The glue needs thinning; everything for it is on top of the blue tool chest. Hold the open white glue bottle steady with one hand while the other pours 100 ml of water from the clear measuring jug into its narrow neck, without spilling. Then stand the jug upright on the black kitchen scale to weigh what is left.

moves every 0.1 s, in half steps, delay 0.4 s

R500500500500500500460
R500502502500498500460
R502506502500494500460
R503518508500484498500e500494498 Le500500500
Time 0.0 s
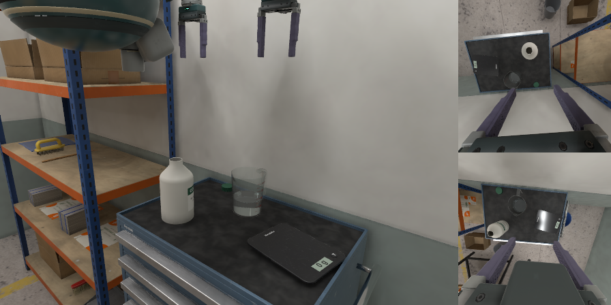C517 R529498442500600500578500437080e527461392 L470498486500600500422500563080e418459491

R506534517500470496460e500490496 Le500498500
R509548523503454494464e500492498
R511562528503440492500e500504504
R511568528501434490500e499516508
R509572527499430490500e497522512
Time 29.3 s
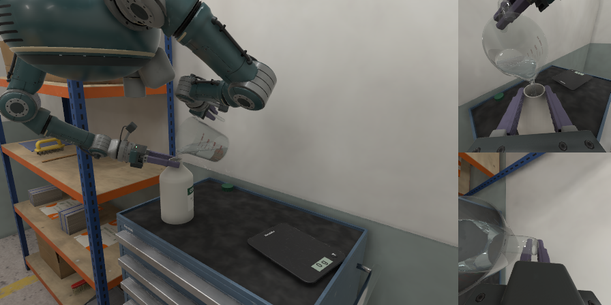C517 R487545489523542588541414530009e512514396 L461579463596525515516500401041e365531432

R500496500500500498500
hold
R500502500498500504500
R502512500495500509500
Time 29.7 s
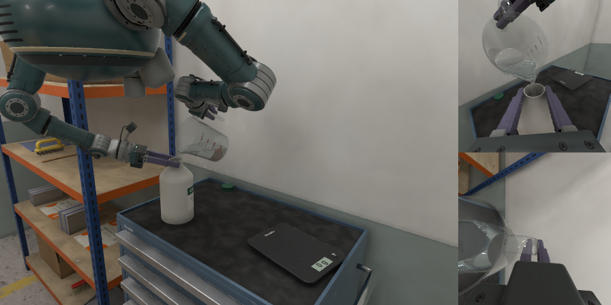C517 R487544488523541588540413530009e512515396 L461579463596525515516500401041e365531432

R507522505490500515500
R511532507486500518500
R513534508483500522500
R513534508483502524500
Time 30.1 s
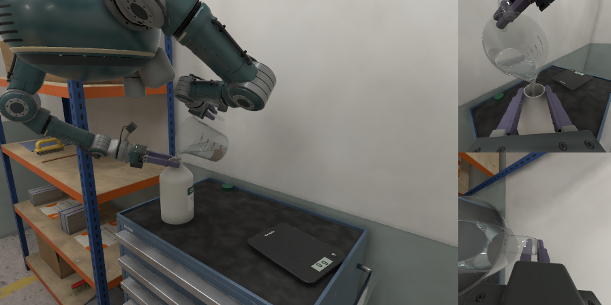C517 R487545488523542588541414530009e512515396 L461579463596525515516500401041e365531432

R511528507485502522500
R509522507488500519500
R507512505490500513500
R506506503493500509500
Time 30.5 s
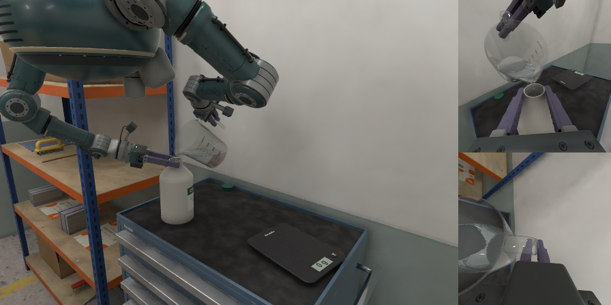C517 R489551490516553583552424538009e513513396 L461579463596525515516500401041e365531432

hold
hold
hold
hold
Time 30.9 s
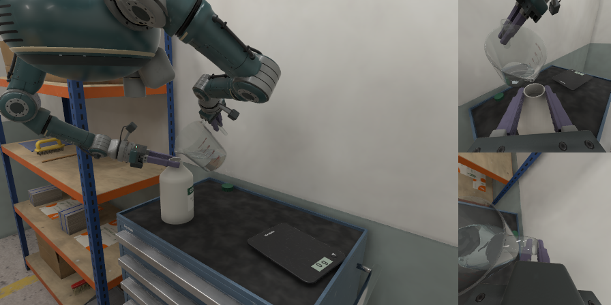C517 R491555491510561578560433544009e514511397 L461579463596525515516500401041e365531432

hold
hold
hold
hold
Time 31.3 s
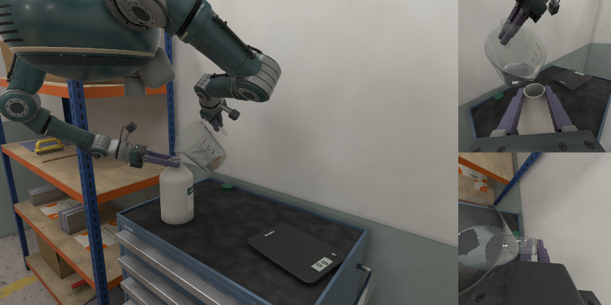C517 R491556491510562578561434544009e514511398 L461579463596525515516500401041e365531432

hold
R502500500498500502500
R506500501498502504500
R518502502495504507500
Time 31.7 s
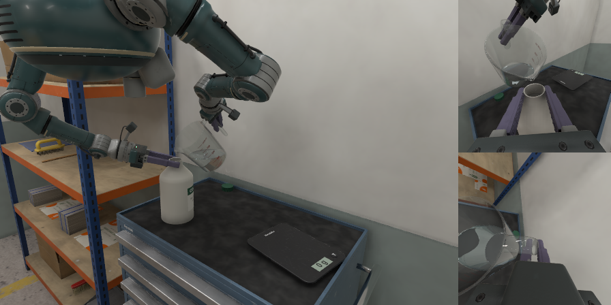C517 R491556491510562578561434544009e514511398 L461579463596525515516500401041e365531432

R528508501492506513500
R547516496488512519500
R560522489485518524500
R571528478484526528500
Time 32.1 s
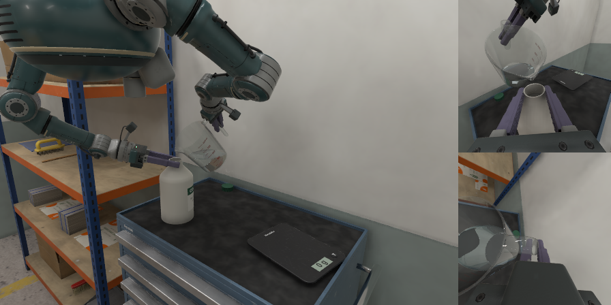C517 R492556491509563577562435545009e514510398 L461579463596525515516500401041e365531432

R575534467484530528500e516486482
R576538455487532527500e517490474
R573536448489534525500e516494466
R568538438491536523500e513502457
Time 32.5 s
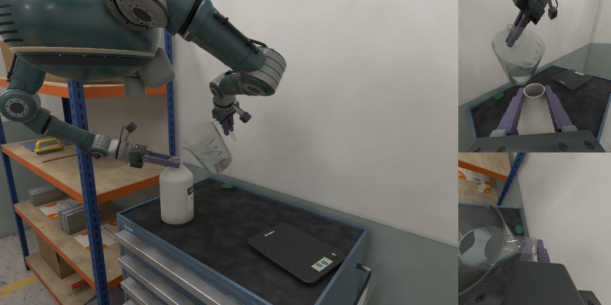C517 R501560490507570571574449543009e516507397 L461579463596525515516500401041e365531432

R565536433493538523500e510504453
R561536427495538522500e508504449
R558536424498538520500e507504446
R554536422500538518500e505504444
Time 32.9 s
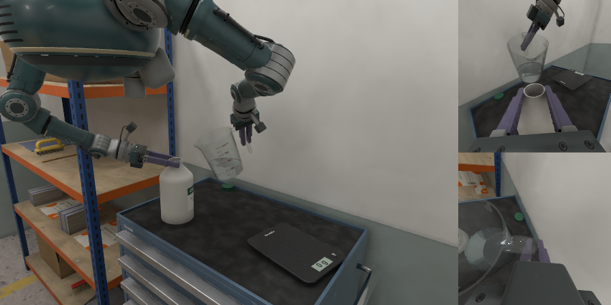C517 R516567482509577563590466528009e520506392 L461579463596525515516500401041e365531432

R552536418500538516500
R548534417500538516500
R545534415500538514500
R543532415502540514500
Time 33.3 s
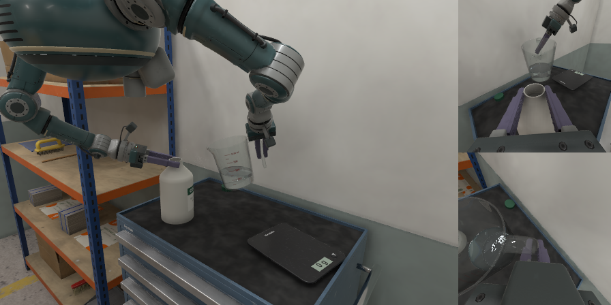C517 R529575467514580558598480504010e521507382 L461579463596525515516500401041e365530432

R541532412503540512500
R537534412504540513500
R535534410505540511500
R533534409505540511500
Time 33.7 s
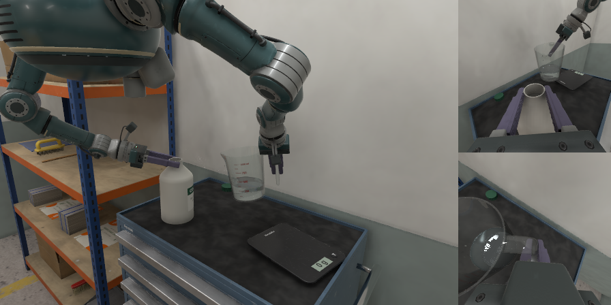C517 R539582451522581554597489477010e521508371 L461579463596525515516500401041e365530432

R533532407505540509500
R531534409505542509500
R529534409505542507500
R527536415503540504500
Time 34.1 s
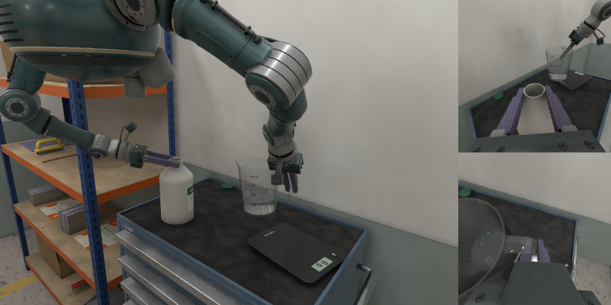C517 R547589433531582549587496451010e519509360 L461579463596525515516500401041e365530432

R524534422503536504500
R522534436503532504500
R519532446504526502500
R512528465504518502500
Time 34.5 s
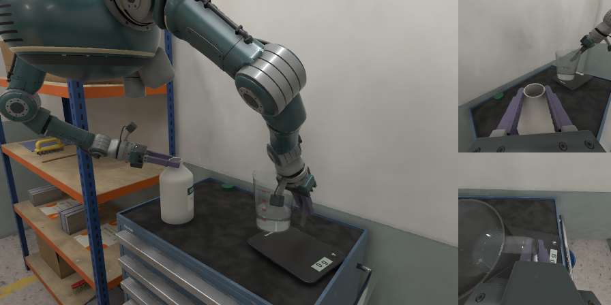C517 R554596415541582541570501428010e515510353 L461579463596525515516500401041e365530432

R507524479502510502500
R503514492
R498506498
R498504498500500500500
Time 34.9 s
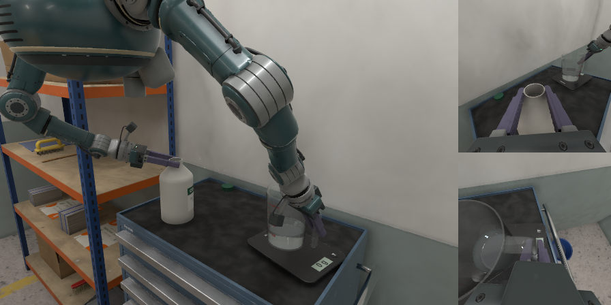C517 R558604403547582533553503416010e510514350 L461579463596525515516500401041e365530432

hold
hold
hold
hold
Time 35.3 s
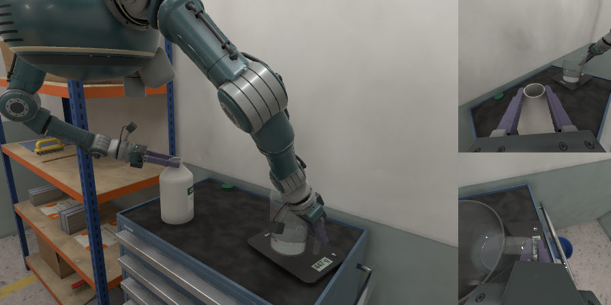C517 R559606401548582532551504414009e509516351 L461579463596525515516500401041e365530432

hold
R498498500 L500500500
hold
hold
